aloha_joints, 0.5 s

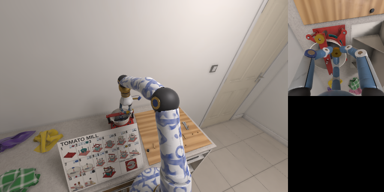R joints 12 30 32 80 -16 75 -121, 557 86 1115, 0 0 -100, -79 61 0, 21, tips 0 -18 146, 17 10 146, -16 10 145. Torso joints 579. Base. Camera 24 125 1621, 78 -24 -57, -30 -96 0
[0.210, 0.521, 0.566, 1.390, -0.276, 1.311, -2.116, 0.15, 0.000, -0.018, 0.146, 0.017, 0.010, 0.146, -0.016, 0.010, 0.145, 0.579, 0.000, 0.000, 0.000]

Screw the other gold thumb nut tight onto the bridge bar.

[-0.093, 0.776, 0.609, 0.973, -0.400, 1.492, -2.217, 0.04, 0.000, -0.005, 0.140, 0.001, 0.000, 0.137, -0.001, 0.002, 0.137, 0.579, 0.000, 0.000, 0.000]
